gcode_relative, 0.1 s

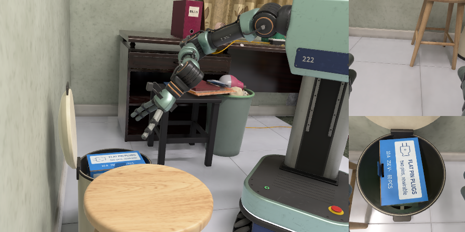R 430 -512 481, 43 -49 -76, -68 -73 7, 126, tips 0 -80 143, 12 78 145, -12 78 145. L 405 262 413, 71 -64 -29, -67 -74 -2, 126, tips 0 75 145, 12 -74 147, -12 -74 147. Camera 1233 45 838, -84 -45 -31, -50 86 9

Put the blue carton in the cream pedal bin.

M2
